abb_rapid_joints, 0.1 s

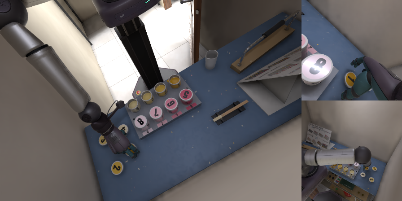R joints 63 80 31 83 40 6 -109, 528 -276 56, -1 0 -100, 99 16 -1, 88, tips 15 -5 124, 24 98 126, 6 98 125, -10 40 66, -21 40 59. Torso joints 876. Base. Camera 733 -88 697, -47 -2 -88, 43 87 -25
MoveAbsJ [62.6,80.0,30.5,82.9,40.4,6.2,-109.4], vmax, fine, tool0;
g_MoveTo 88.2;
Set_thumb [15.0,-4.9,124.3];
Set_index [23.8,98.1,125.9];
Set_middle [6.1,98.3,125.3];
Set_ring [-9.8,40.5,65.9];
Set_little [-21.3,39.6,59.0];
Set_torso [875.9];
Set_base [0.0,0.0,0.0];

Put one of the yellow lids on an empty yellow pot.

MoveAbsJ [61.4,81.7,29.5,78.3,41.3,6.4,-107.4], vmax, fine, tool0;
g_MoveTo 88.1;
Set_thumb [15.1,-4.6,124.3];
Set_index [23.7,98.1,125.9];
Set_middle [6.1,98.5,125.3];
Set_ring [-9.9,40.5,65.8];
Set_little [-21.0,39.6,59.0];
Set_base [-0.2,0.0,0.0];
